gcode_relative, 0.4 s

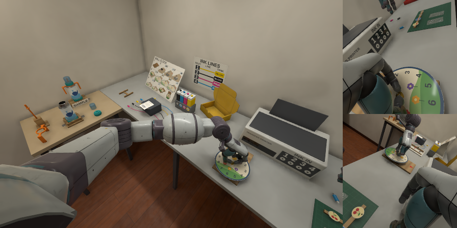R 653 -558 137, -11 4 -99, 18 98 1, 27, tips 22 25 153, 22 90 155, 9 54 93. L 629 -120 39, -12 -3 -99, -34 94 1, 3, tips 24 -40 133, 27 -72 136, 9 -55 80. Base. Camera 150 33 718, 69 29 -66, 39 -92 0

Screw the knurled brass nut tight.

T1 G91 G1 X0.0 Y0.0 Z0.0 A0.0 B0.0 C0.0 S27.1
T2 G91 G1 X-0.6 Y-0.8 Z0.9 A-0.2 B-0.3 C-35.1 S0.0
